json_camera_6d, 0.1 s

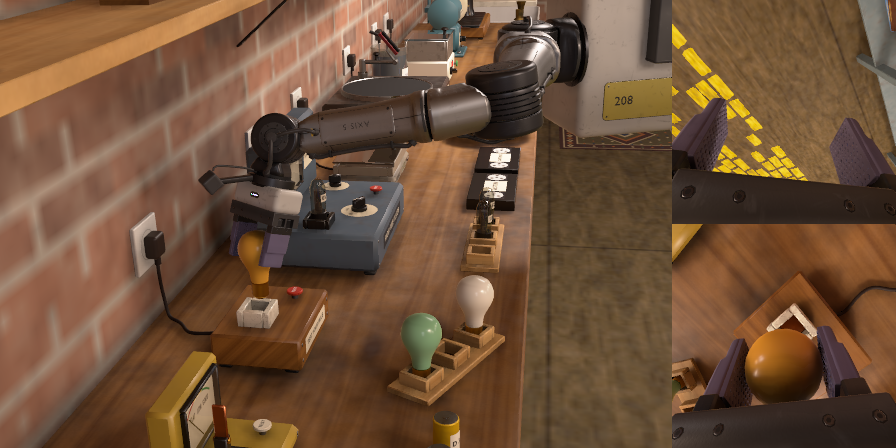R -119 44 1306, -21 97 9, -72 -22 66, 57. L 666 -80 1210, -2 94 33, -59 -28 76, 94. Camera 679, -4 -93 -36
{"right": {"position": [-0.119, 0.044, 1.306], "rotation": [-0.663, -0.075, -0.745, -0.717, -0.222, 0.661], "gripper": 0.057}, "left": {"position": [0.666, -0.080, 1.210], "rotation": [-0.809, 0.181, -0.559, -0.587, -0.277, 0.761], "gripper": 0.094}}

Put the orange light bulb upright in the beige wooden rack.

{"right": {"position": [-0.083, 0.022, 1.291], "rotation": [-0.627, -0.064, -0.776, -0.752, -0.207, 0.625], "gripper": 0.049}, "left": {"position": [0.666, -0.080, 1.210], "rotation": [-0.809, 0.181, -0.559, -0.587, -0.277, 0.761], "gripper": 0.094}}
